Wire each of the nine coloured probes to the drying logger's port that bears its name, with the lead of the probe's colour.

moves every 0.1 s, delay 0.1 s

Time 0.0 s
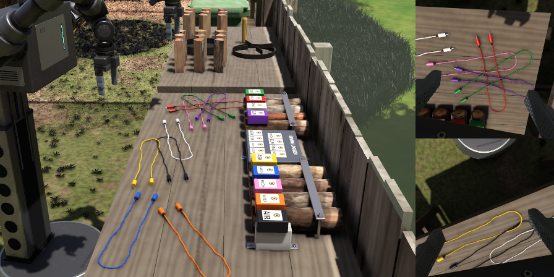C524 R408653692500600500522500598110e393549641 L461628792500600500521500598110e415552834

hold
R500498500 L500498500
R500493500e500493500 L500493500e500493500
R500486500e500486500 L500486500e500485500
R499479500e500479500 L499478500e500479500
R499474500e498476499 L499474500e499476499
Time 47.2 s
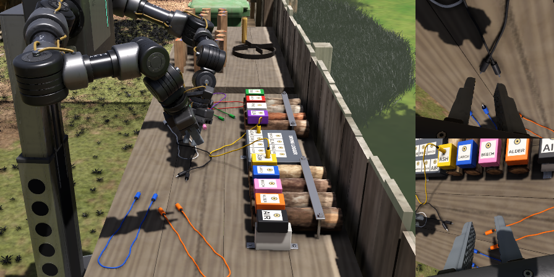C524 R492641560536585539527531409027e411582508 L482686646478594474576500435026e488607722

L499501500500501500495
L496505496499501501500
L491511491497503503500
L485519485493506507500
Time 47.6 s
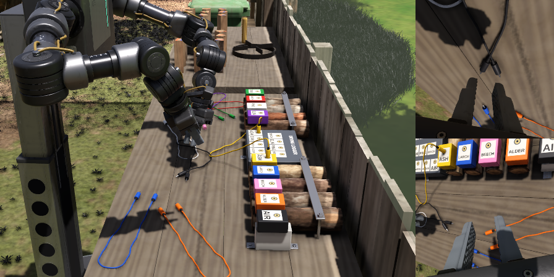C524 R492641560536585539527531409027e411582508 L481687645477594474575500434021e487609721

L480526480489509511500
L479530478487510512500
L480530479488509511500
L485526484493506507500
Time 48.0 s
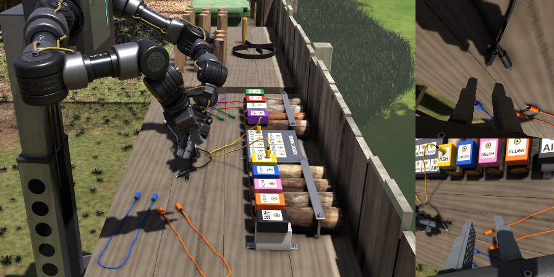C524 R492641560536585539527531409027e411582508 L474698637460584465566500425021e482618715

L491521491497502503500
L496518496
L499517500
L503514503
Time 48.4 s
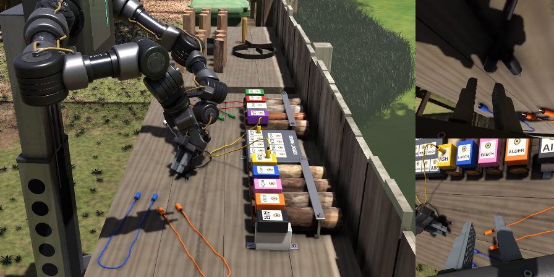C524 R492641560536585539527531409027e411582508 L470706633455581462564500423021e478622709

L507510506
L511506508
L511503509
L510502508
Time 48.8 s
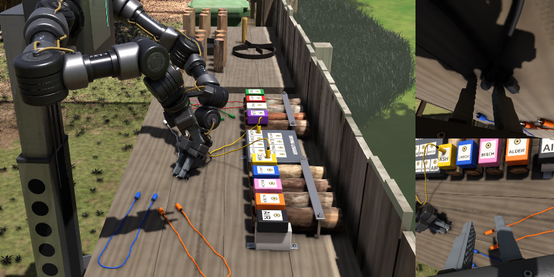C524 R492641560536585539527531409027e411582508 L473710636455581462564500423021e478622709

L507502506500500500478
L504502504
hold
hold
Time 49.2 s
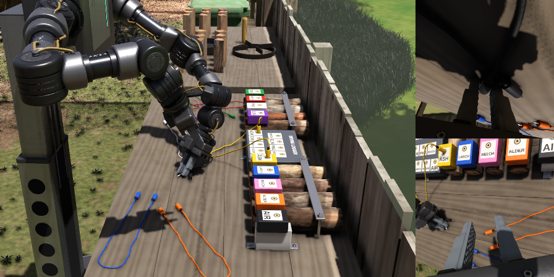C524 R491641560536585539527531409027e411582508 L475710638454580462564500423013e478622709

hold
hold
L501498501
L502493501
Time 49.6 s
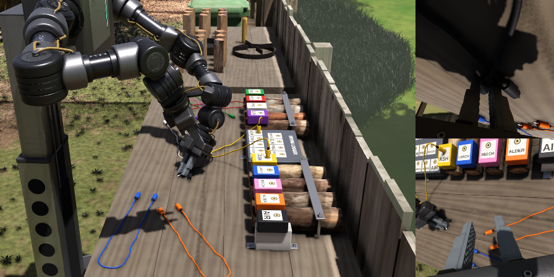C524 R492641560536585539527531409027e411582508 L475710638455581462564500423013e478622709

L501483500
L501474501500501499500
L502464502498502493500
L505457502497504485500
